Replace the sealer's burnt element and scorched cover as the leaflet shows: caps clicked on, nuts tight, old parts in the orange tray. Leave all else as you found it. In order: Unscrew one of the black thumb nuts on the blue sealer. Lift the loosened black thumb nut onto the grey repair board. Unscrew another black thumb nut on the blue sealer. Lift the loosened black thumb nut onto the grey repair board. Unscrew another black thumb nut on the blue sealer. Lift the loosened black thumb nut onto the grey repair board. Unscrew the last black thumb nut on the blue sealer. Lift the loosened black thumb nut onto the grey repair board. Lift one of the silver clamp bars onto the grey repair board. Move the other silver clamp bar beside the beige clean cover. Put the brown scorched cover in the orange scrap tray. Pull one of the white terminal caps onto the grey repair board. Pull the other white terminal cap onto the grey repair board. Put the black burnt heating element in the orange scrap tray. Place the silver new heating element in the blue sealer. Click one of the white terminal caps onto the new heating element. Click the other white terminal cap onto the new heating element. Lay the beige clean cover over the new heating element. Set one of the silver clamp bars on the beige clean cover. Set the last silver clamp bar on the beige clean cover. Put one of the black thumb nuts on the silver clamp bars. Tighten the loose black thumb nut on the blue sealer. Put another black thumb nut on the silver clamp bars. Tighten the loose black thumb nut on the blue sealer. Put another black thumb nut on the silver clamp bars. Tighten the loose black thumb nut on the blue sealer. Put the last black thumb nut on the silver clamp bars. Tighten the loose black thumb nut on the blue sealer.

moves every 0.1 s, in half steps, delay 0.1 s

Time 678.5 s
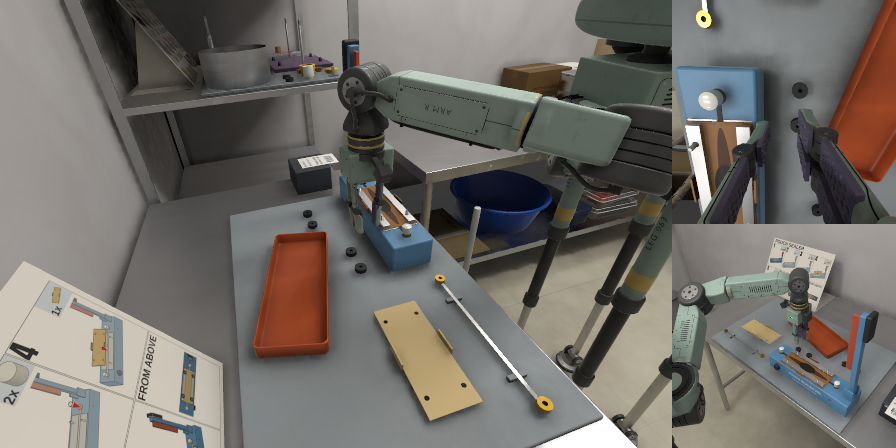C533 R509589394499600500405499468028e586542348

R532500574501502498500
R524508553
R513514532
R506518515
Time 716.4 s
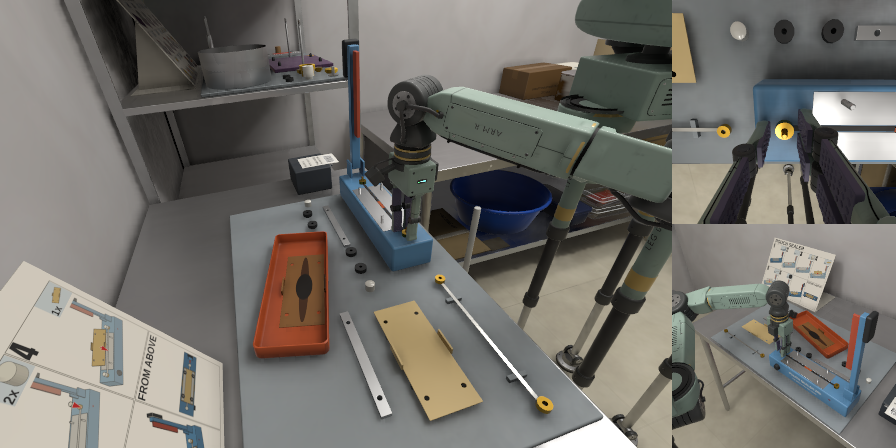C533 R528596391500600500471500596024e601551339

hold
hold
hold
hold
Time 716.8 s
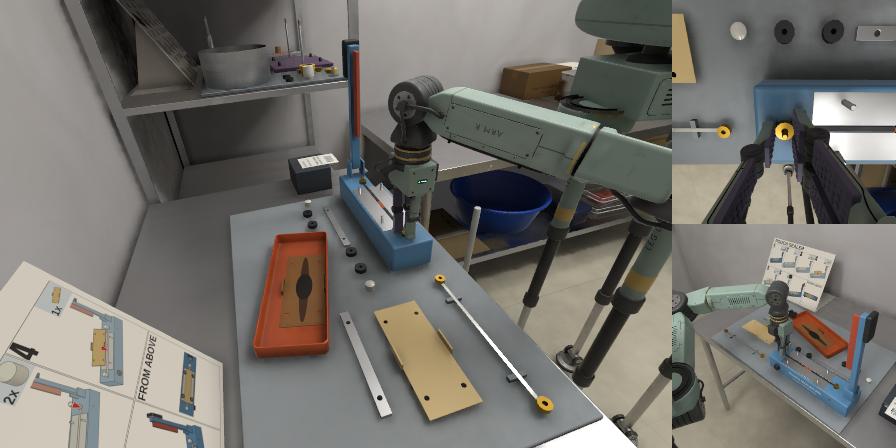C533 R528596391500600500471500596017e601551339

hold
hold
hold
R501482502
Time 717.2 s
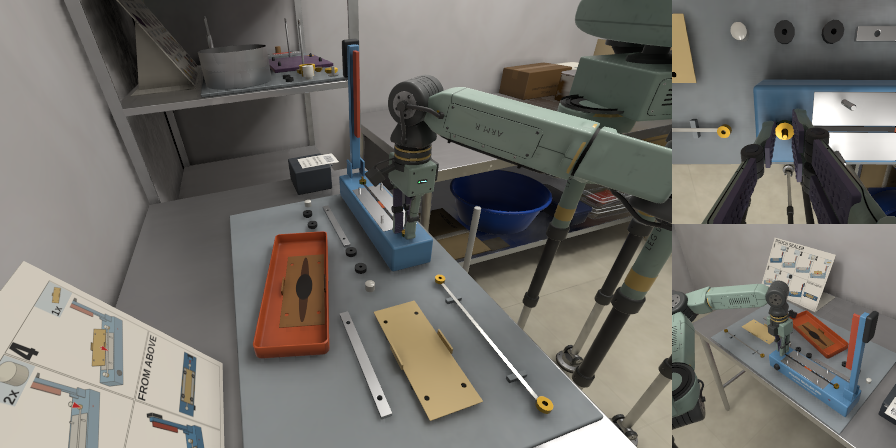C533 R528596391500600500471500596016e601551339

R501464502
R500460500
R500466500
R500478500
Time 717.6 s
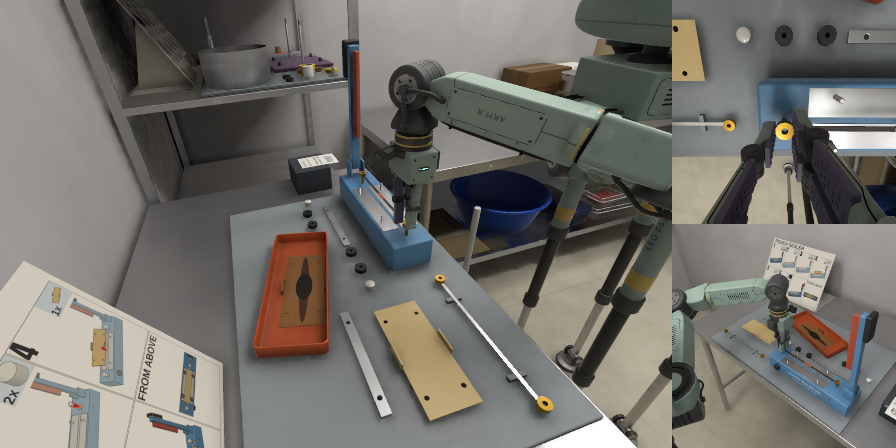C533 R528589391499600500471500596016e601548340

hold
hold
hold
hold
R488490489
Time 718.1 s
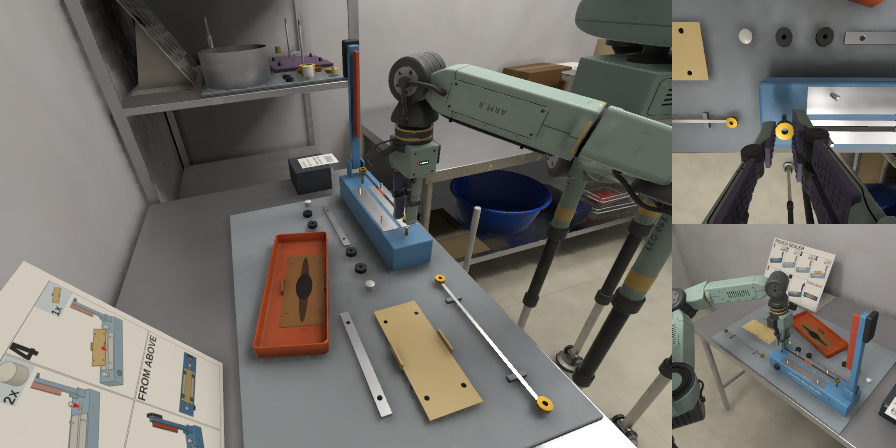C533 R528587391500600500471500596016e600547340

R474478476500504500500
R451478454500506500500
R429484435500508500500
R413490421500510500500
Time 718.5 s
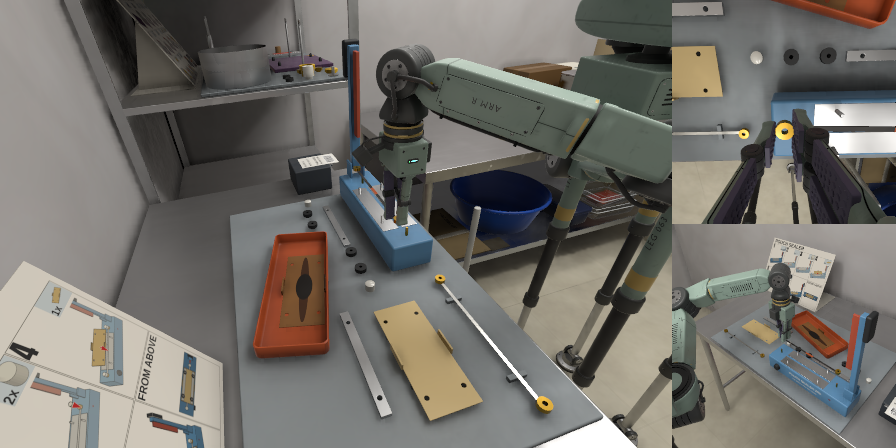C533 R521584384500600500474500597016e598546341

R407496417498510501500
R407500417499510502500
R405502415499510502500
R406508415499510502500
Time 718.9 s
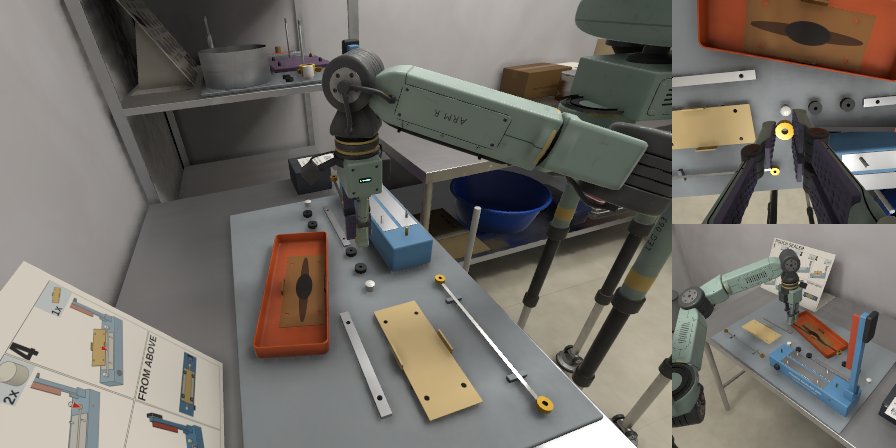C533 R501583367501600501481499598016e587548346

R406516415497510503500
R410532418497512503500
R419548428497512503500
R438564445497512503500
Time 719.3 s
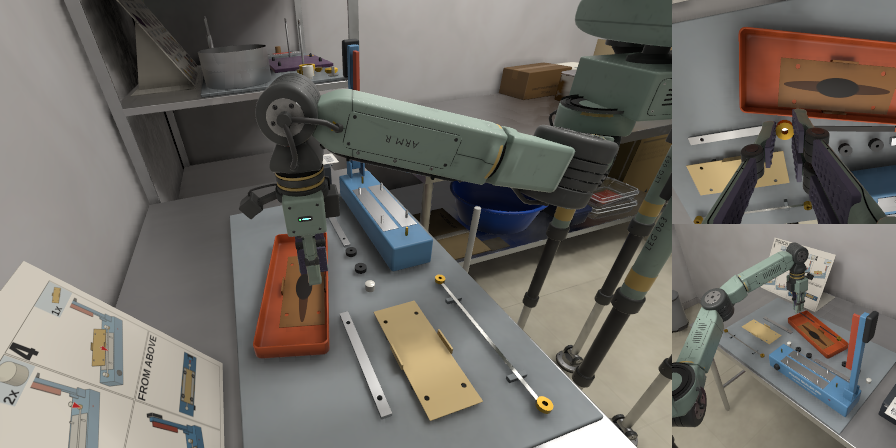C533 R482588349501600501489499599016e571550355

R461572467497510503500
R482562482
R494548493498504501500
R499524498
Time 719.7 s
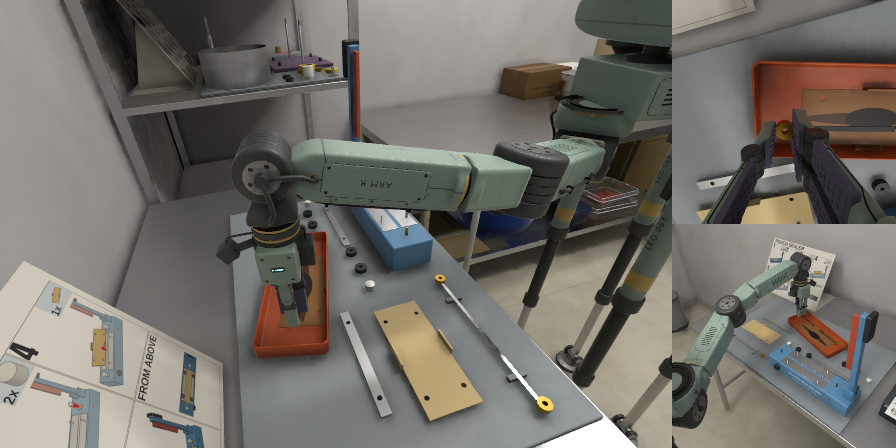C533 R475601343500600500495500600016e562557361

hold
hold
hold
R499516502
R497532505
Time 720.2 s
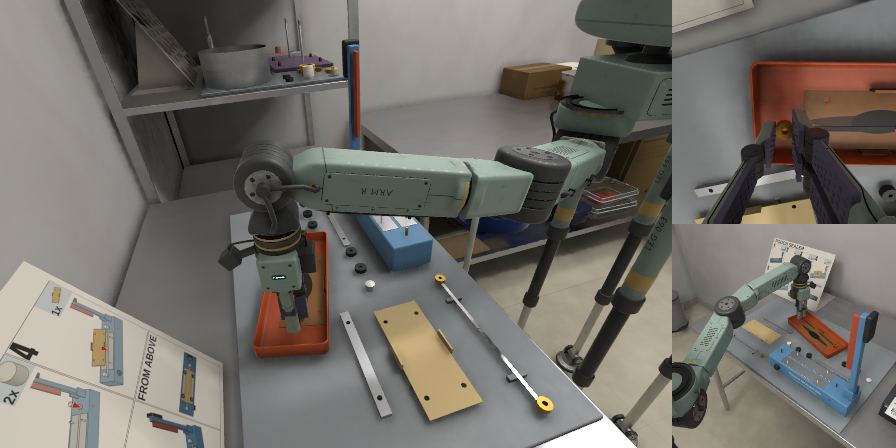C533 R475603343500600499496501600016e562558360

R499540502
R499536502
R500524500
hold
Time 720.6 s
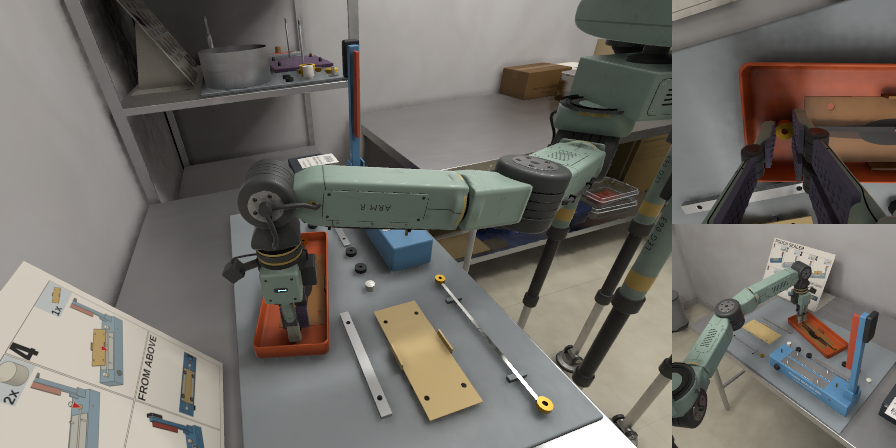C533 R475610343500600500496500600016e563562359

hold
R500502500500500500510
R500504500
hold
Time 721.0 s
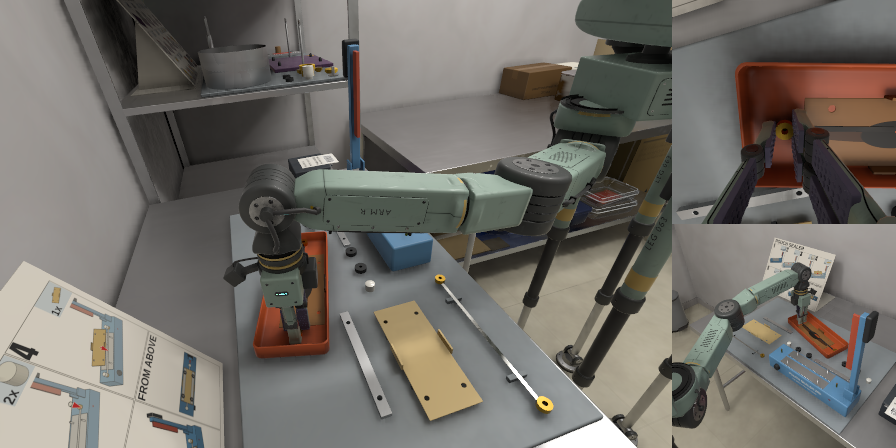C533 R475611343500600500496500600019e563563358

hold
hold
hold
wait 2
R500478500
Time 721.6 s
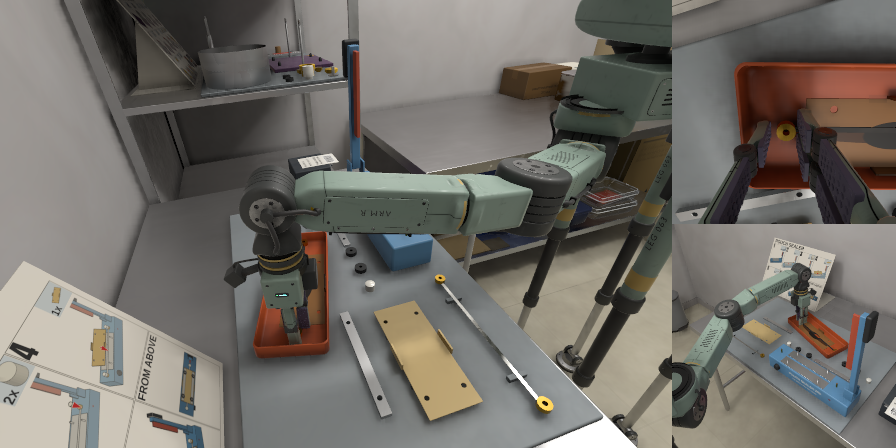C533 R475612343500600500496500600027e563563358

R504456499500498500500
R513450494500488500500
R530460487500474500500
R560470476500456500500
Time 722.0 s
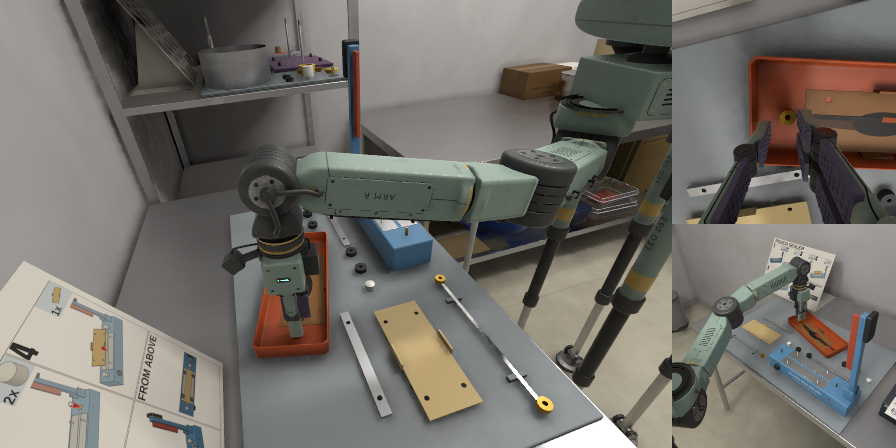C533 R477604343500600500490500599027e564559359

R591478467500442500500
R611488459502434499500
R619492457502432499500
R622496454502432499500e615502446
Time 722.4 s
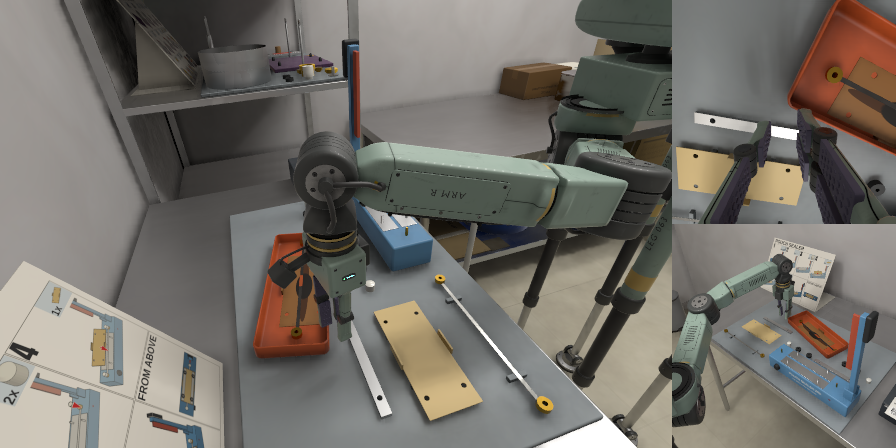C533 R496600335499600499449500586027e582556346

R626498453502432499500
R626500453502432499500
R624500454501432498500
R622502454503432497500
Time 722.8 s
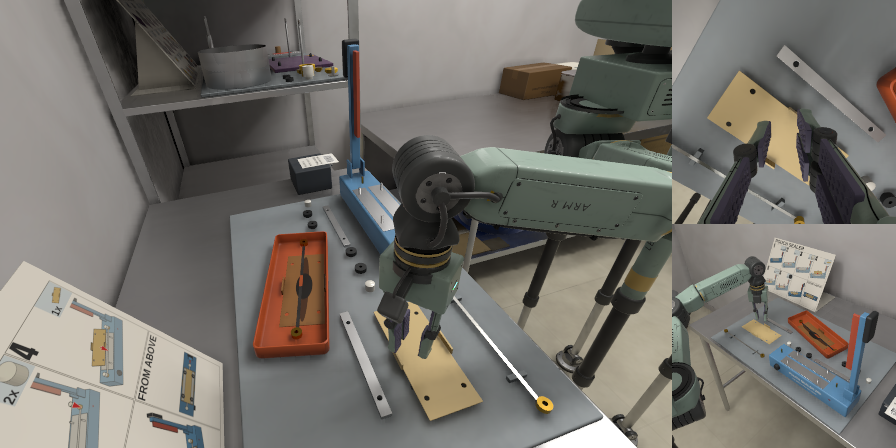C533 R526599324499600499411500546027e614556335

R623506456504432499500
R621508457502430499500
R613512459501432498500
R594518464501440498500
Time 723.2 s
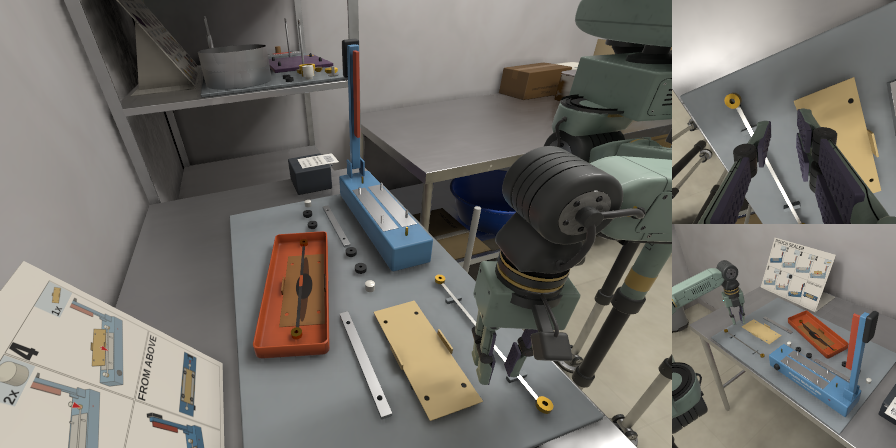C533 R548600316499600500400499503027e633556335

R571524473501452498500e559514508
R543528483501466498500
R517528493500482500500
R504520499
